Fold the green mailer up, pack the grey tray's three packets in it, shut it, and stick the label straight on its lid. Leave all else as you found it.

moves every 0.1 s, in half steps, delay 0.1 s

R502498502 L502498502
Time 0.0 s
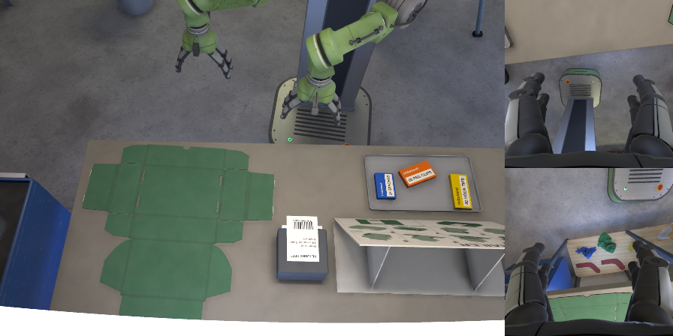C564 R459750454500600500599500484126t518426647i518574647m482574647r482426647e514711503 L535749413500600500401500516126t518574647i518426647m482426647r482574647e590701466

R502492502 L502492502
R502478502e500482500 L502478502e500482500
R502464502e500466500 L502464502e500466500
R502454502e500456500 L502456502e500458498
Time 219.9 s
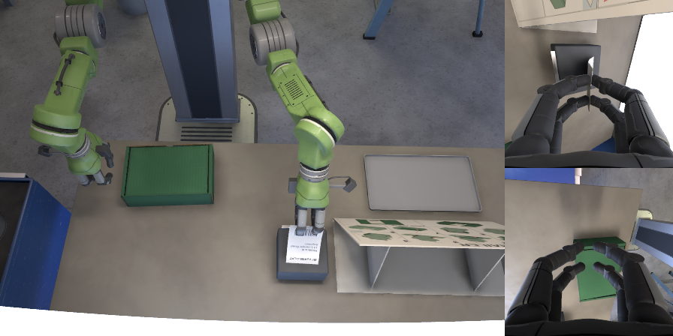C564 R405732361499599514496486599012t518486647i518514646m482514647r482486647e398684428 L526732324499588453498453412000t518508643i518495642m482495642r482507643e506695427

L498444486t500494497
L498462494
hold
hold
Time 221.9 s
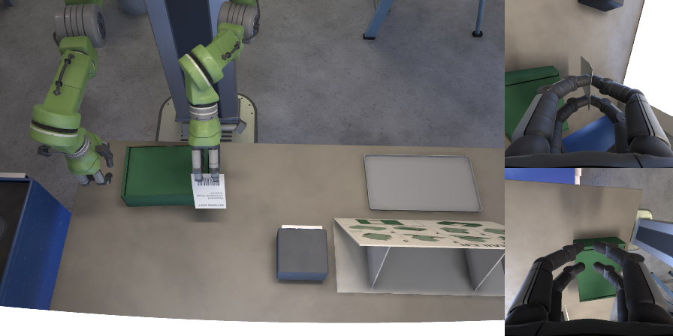C564 R405732361499599514496486599012t518486647i518514646m482514647r482486647e398684428 L467726355501582443502443418000t518508642i518496642m482495642r482507643e485709457

L420504549496500500500
L420504549496500500500
L419504547496498500500
L419506547496498500500i500506497
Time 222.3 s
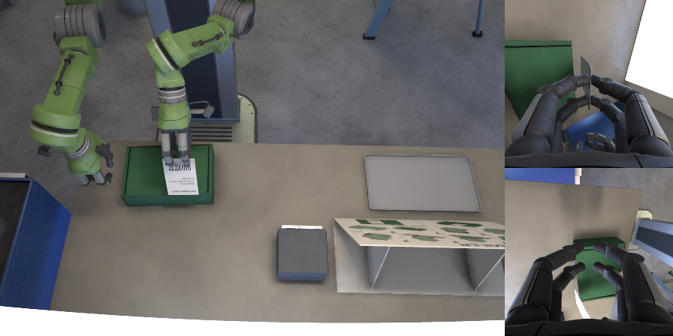C564 R405732361499599514496486599012t518486647i518514646m482514647r482486647e398684428 L450727365502580440502440420000t519507642i518495642m482495642r482507643e482710463

L425504544496500502500
L453502528
L484500511
L500498502500500500500t500494496
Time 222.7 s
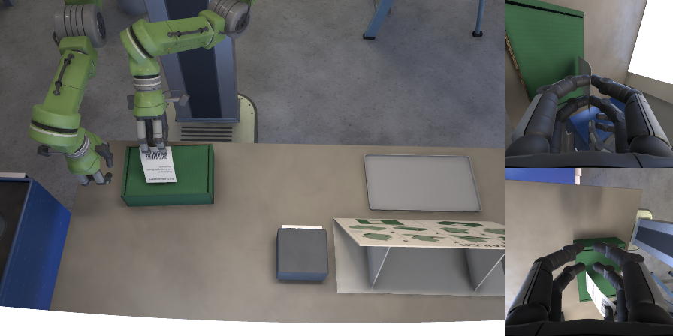C564 R404732361500599514496486599012t518486647i518514646m482514647r482486647e398684428 L436728373502579438503438421000t519507642i518495642m482495642r482507643e479711466

Li500506498
hold
L502502502
L502516500
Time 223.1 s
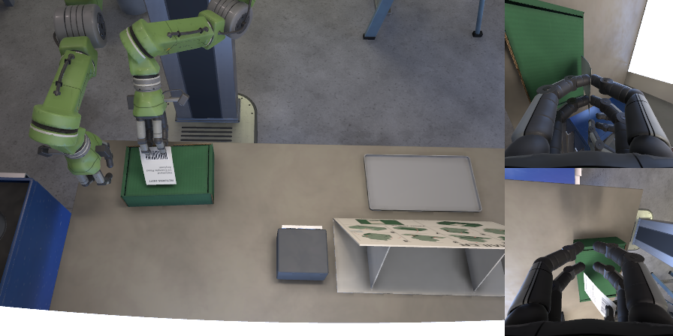C564 R405732361499599514496486599012t518486647i518514646m482514647r482486647e398684428 L437728372502579438503438421000t519507642i518495642m482495642r482507643e479711466

L500532500
L500538506
R506500502502500500500t500503500i500498500m500497500r500503500 L500536512
R534512501512500502500t500504498i500496498m500495498r500505498e517474475 L501534520r500492496e506508508
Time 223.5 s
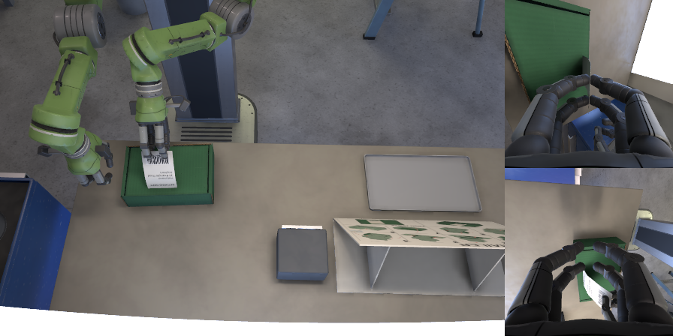C564 R405732361500599514496486599012t518486647i518514646m482514647r482486647e398684428 L437735373502579438503438421000t519507641i518494643m482494642r482506643e480713467

R566526502524500501500t500510496i500486495m500486494r500514494e532454453 L499528526i500508497m500509496e515508522
R580532501524500501500t500504500i500496500m500496500r500504500e540458447 L501530526496500500500e519508525
R580536503520500501500i500499502m500499502r500501502 L501534524494500500500
R578538507t500501502i500500502m500500502r500500502 L501534524490500500500i500508496
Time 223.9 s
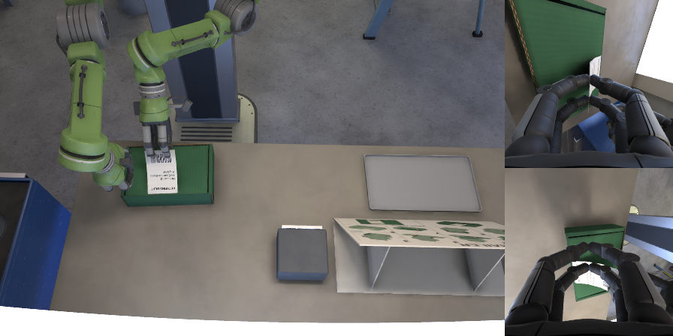C564 R418738361498596530497470595000t518492645i518507645m482507645r482493645e403677420 L437742378503578437503437422000t519507641i518495643m482494642r482506643e484715472

R574538510502500500500t500504501i500497501m500497501r500503501 L499534524488500500500r501492497
R568538514t500502499i500497499m500496499r500504499 L499536524482500499500t499494498
R560536512t500512494i500482491m500482491r500518491 L499534520478500499500m501509495
R536534509t500516492i500477488m500477488r500523488 L498522512484500501500m501509495
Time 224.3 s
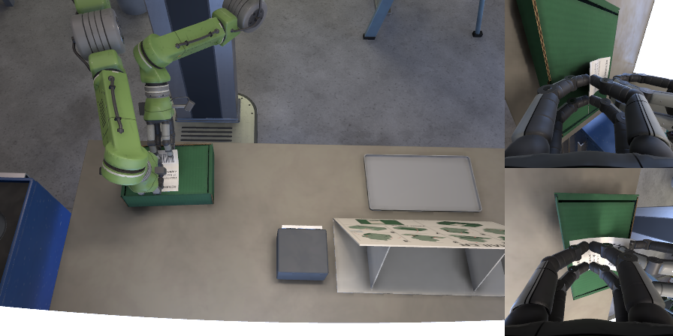C564 R434747363498594533497467594000t518494647i518507647m482507647r482493647e412677416 L437750382503570429503429430000t518507642i518495643m482494642r482507643e489717478

R510530508t500508497i500488495m500488495r500512495 Li501508496m501509495r501492496
R498528508t500502499i500496499m500496498r500504498 L500500502i501508496m501509495r501492496
R496526508m500496498r500504498 Li501508496m501509495
R498518508t500506497i500489495m500489495r500510495 Li501508496
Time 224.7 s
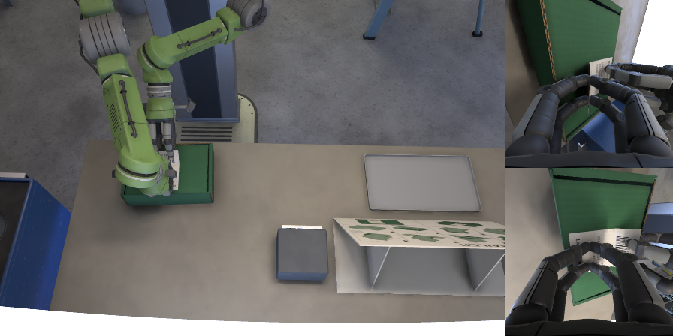C564 R437753364498595532497468595000t518496645i518507647m482507647r482495646e414680416 L437752383503567426503426433000t518507642i518495643m482494642r482506643e491718481

Rt500515492i500473485m500473485r500523487
Rt500523485i500462473m500462473r500534476
Rt500524485i500461472m500461472r500535475 Lr501493497
R498514510i500462473r500534476
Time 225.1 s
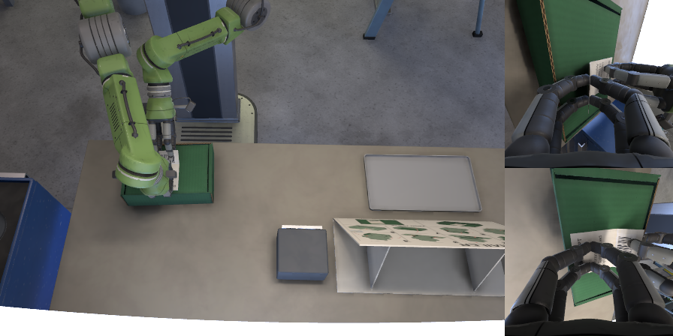C564 R437753363498595532497468595000t519498644i518507646m482507646r482497644e414680416 L437752383503567426503426433000t518507642i518495643m482494642r482507643e491718481

Rt500523486m500462473
L500494504t500496498i500506497m500507497r500494498
Lt500499499i500502499m500502499r500498499
L498494504t500501500i500499500m500499500r500501500
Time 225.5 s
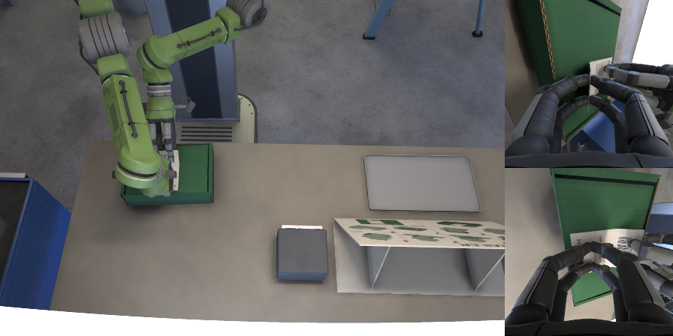C564 R437753363498595532496468595000t519499644i518507646m482507646r482497644e414680416 L437751383503567426503426433000t518507642i518494643m482494643r482507643e491718481

L498492504t500501500i500499500
L498492504t500499500i500501500
L500494506t500501500i500500499m500501499r500501500
L500494506t500502500i500499499m500500498r500502500
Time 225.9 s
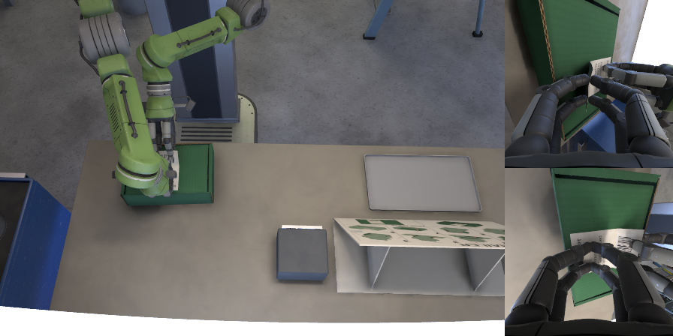C564 R437753363498595532496468595000t519498644i518507646m482507646r482497644e414680416 L437751383503567426503426433000t518508643i518493643m482491644r482507643e491718481

L498492506t500511502i500488501m500491500r500511502
L498492508t500515503i500481503m500484501r500515503
Lt500513503m500483501r500515502
Lt500508502i500490502m500486500r500510501
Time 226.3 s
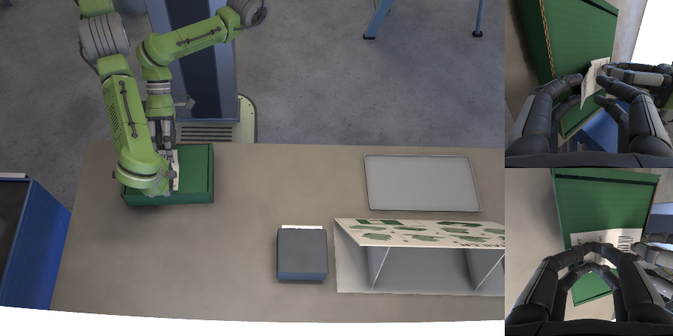C564 R437753364498595532496468595000t519499644i518507646m482507646r482497644e414680416 L437750383503567425503425433024t518520645i518480645m482479646r482518645e492718481

Lm500488500
Li500495502m500489500r500503501
L498502508502502500500t501501500
Li500496501
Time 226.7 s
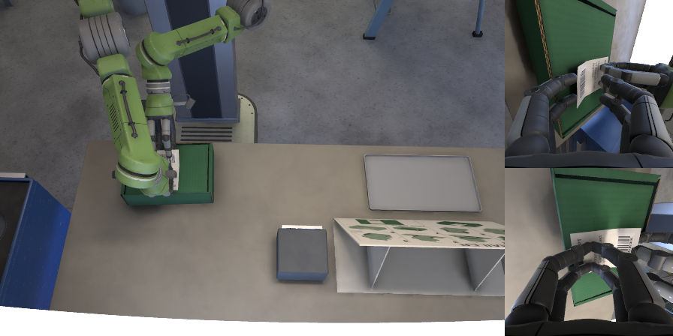C564 R437753364498595532496468595000t519499644i518507646m482507646r482497644e414680416 L437749383503566425503425434035t518525646i518474647m482474646r482526646e492718481

hold
L500504510
L501504524504500500500
L503504540506500500500m500492501
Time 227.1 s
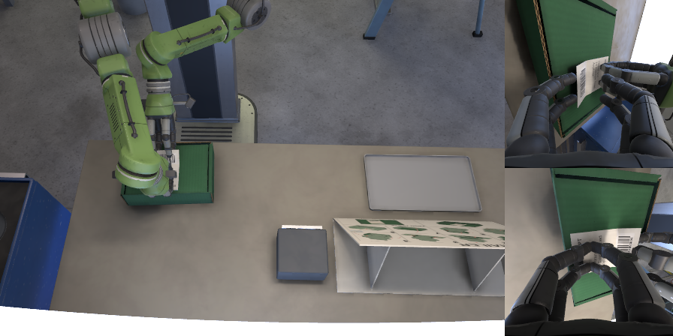C564 R437753364499595532496468595000t519499644i518507646m482507646r482497644e414680416 L436749384503567426503425433036t519526646i518474647m482473646r482526647e492718481

L511502546508500500500i500498500
R498514508502500500500 L519500545512500500500i500499500m500494502
L530496549516500501500i500501500m500496502
L543490545520500501500m500504501
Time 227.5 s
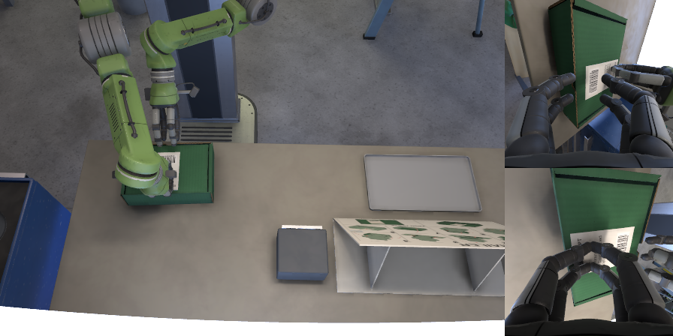C564 R437753364499595532496468595000t519499644i518507646m482506646r482497644e414680416 L440749394503572431503431428038t519526646i518472647m482466647r482526647e496717484

L567486520524500499500m500507500
R498512508498500500500 L588482495526500499500m500507499
R498504512486500498500 L597482483526500501500
R499494516474500499500 L597482483524500501500
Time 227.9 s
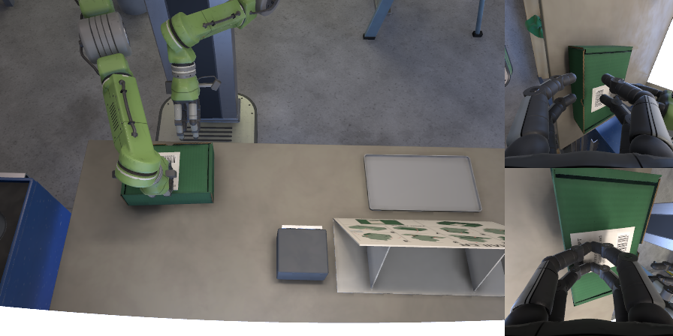C564 R437753364499595530496470595000t519499644i518507646m482506646r482497644e414681416 L456746397502583445503445417037t519526646i518473647m482472647r482526647e500714490

R497488520470500499500 L596480485524500499500
R497482526472500499500 L596480487524498499500
R497488542480500499500t500523485 L598480485526498499500
R496500552486500500500 L590482485524500499500
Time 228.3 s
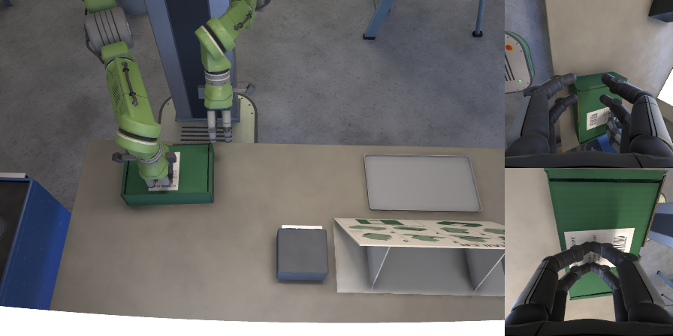C564 R437751368500600509496491599000t519498645i518507646m482506646r482497644e411692432 L477742394500592461504461408037t519526646i518473647m482473647r482526647e494712490

R497518538 L552490492
R499528518 L516496497504498498500
R498520506
R498508504t500520487i500466477m500466477r500530480
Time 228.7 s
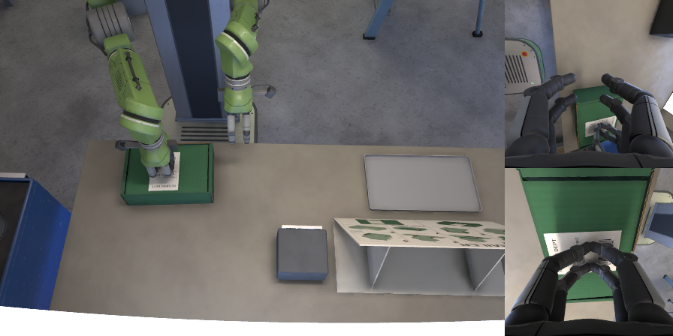C564 R437753374499600504496496600000t519498645i518507646m482506646r482497645e408698442 L486740392500595469504469405037t519526646i518473647m482473647r482526647e491709483

R498494510t500513492i500475485m500475485r500521487
R499480520498500500500t500506496i500484492m500484492r500512494
R497480540492500498500t500499500i500495498m500495498r500502499
R498496554492500498500t500498499i500497498m500497498r500500499
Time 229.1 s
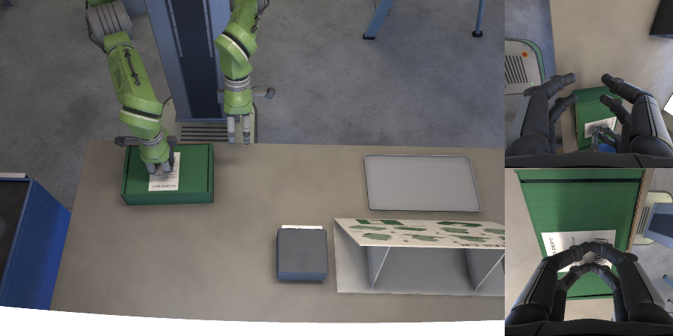C564 R437751376500600503496497600000t519496645i518507646m482506646r482496645e408698444 L486741392501595469504469405037t519526646i518473647m482473647r482526647e491710483

R497516542494500500500t500499499m500497498
R497526518t500500499i500497499r500501499
R498522504
R500504498 L500502498
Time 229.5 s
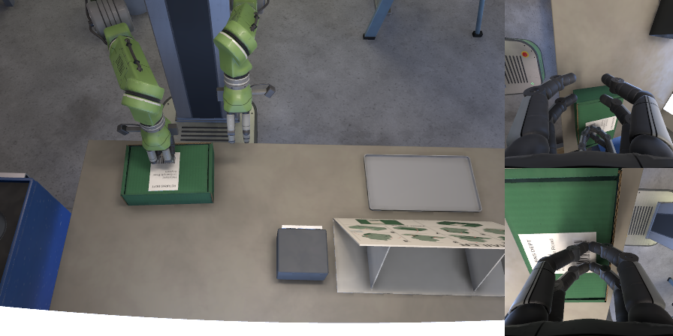C564 R436754383500600499496501600000t519493645i518507646m482507646r482494645e405702453 L486740393501595469504469405037t519526646i518473647m482473647r482526647e491709483

R500480496
R496454492m500497499
R476446489t500499500i500501499m500500499r500499500
R456456487t500494501i500506500m500506500r500493501
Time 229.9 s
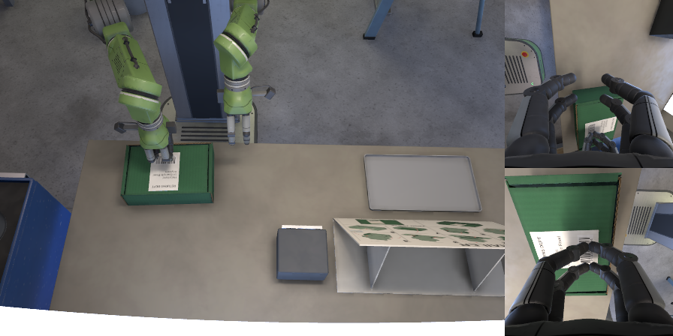C564 R436748382500600500496500600000t519493645i518507646m482507646r482494645e405700452 L486741392501595469504469405037t519526646i518473647m482473647r482526647e491710483

R439464482t500488501i500512501m500512501r500487501
R429468478t500492501i500508501m500508501r500491501
R427472478t500491501i500510501m500510501r500490501
R427474478t500496500i500505500m500505500
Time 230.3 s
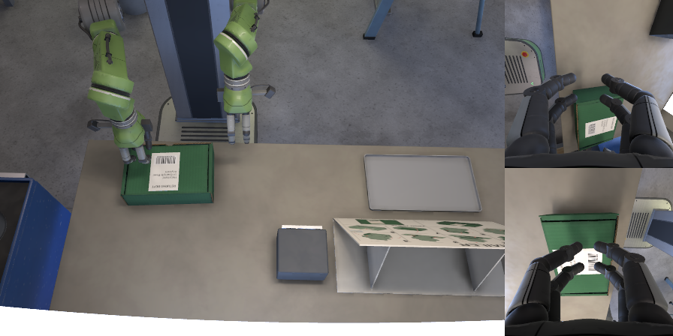C564 R422740378500600500496500600017t519483646i518516647m482516647r482484646e402696450 L486740392501595469504469405037t519526646i518473647m482473647r482526647e491709483

R427472476t500492500i500508500m500508500r500492500
R429472478t500497500i500504500m500504500r500496500
R429472480t500493501i500508500m500508500r500493500
R435474482
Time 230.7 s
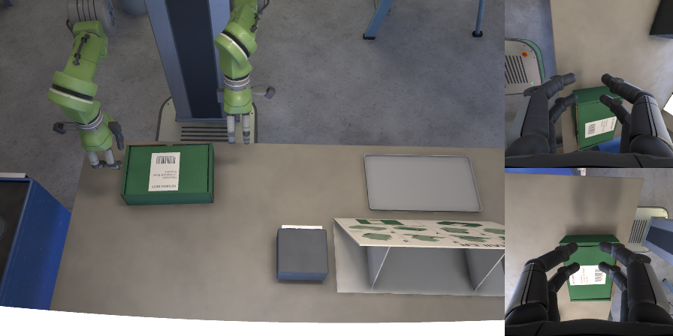C564 R406734372500600500496500600031t519476646i518523647m482523647r482476646e397693447 L486741392501595469504469405037t519526646i518473647m482473647r482526647e491710483

R462484489
R488496498m500501500
hold
hold
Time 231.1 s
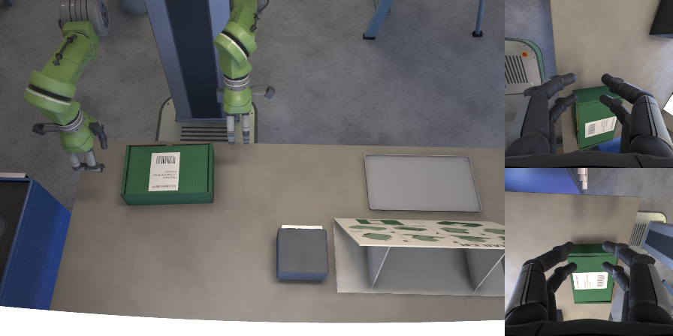C564 R399732370500600500496500600041t519472647i518528647m482528647r482472647e395691444 L486741392501595469504469405037t519526646i518473647m482473647r482526647e491710483

hold
hold
hold
hold
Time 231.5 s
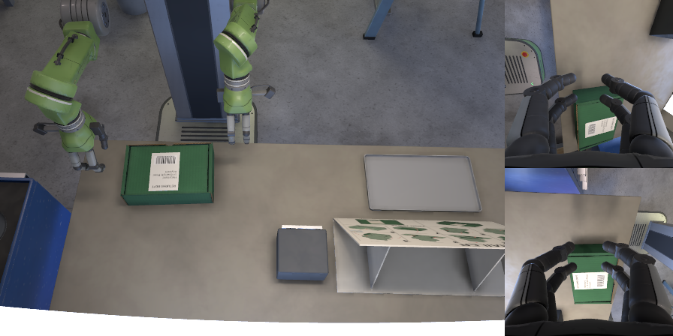C564 R399732370500600500496500600041t519472647i518528647m482528647r482472647e395691444 L486741392501595469504469405037t519526646i518473647m482473647r482526647e491709483

hold
R500498502
hold
hold
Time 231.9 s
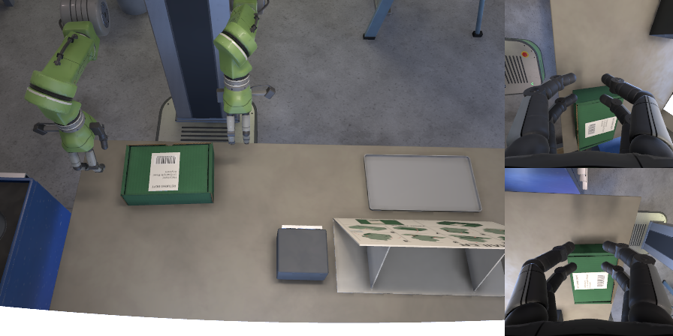C564 R399732370500600500496500600041t519472647i518528647m482528647r482472647e395691444 L486741392501595469504469405037t519526646i518473647m482473647r482526647e491709483

hold
hold
hold
hold
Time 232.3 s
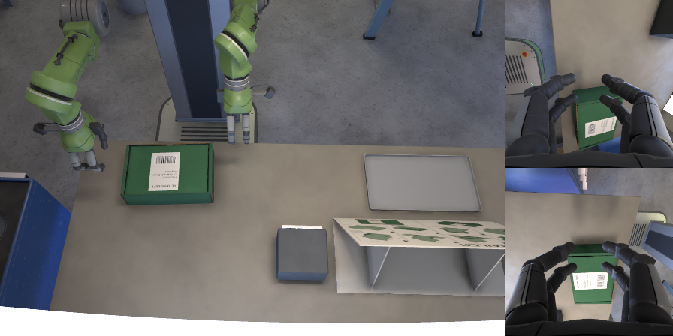C564 R399732370500600500496500600041t519472647i518528647m482528647r482472647e395691444 L486741392501595469504469405037t519526646i518473647m482473647r482526647e491709483

done
